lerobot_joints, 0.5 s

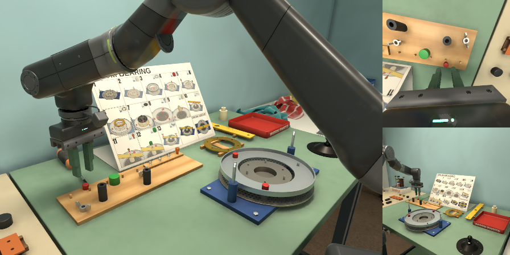R joints 6 59 50 0 71 8, 719 -140 917, 0 0 -100, 26 97 0, 25. Torso joints 464. Base. Camera 320 348 1239, 24 -91 -34, -96 -27 2
{"j1.pos": 6.5, "j2.pos": 59.4, "j3.pos": 49.7, "j4.pos": 0.0, "j5.pos": 70.8, "j6.pos": 8.4, "grip.pos": 22, "t1.pos": 464.4, "forward.pos": 0.0, "left.pos": 0.0, "turn_left.pos": 0.0}

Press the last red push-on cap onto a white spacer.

{"j1.pos": 6.5, "j2.pos": 61.4, "j3.pos": 51.2, "j4.pos": 0.0, "j5.pos": 67.4, "j6.pos": 8.3, "grip.pos": 22, "t1.pos": 464.4, "forward.pos": 0.1, "left.pos": -0.1, "turn_left.pos": 0.0}
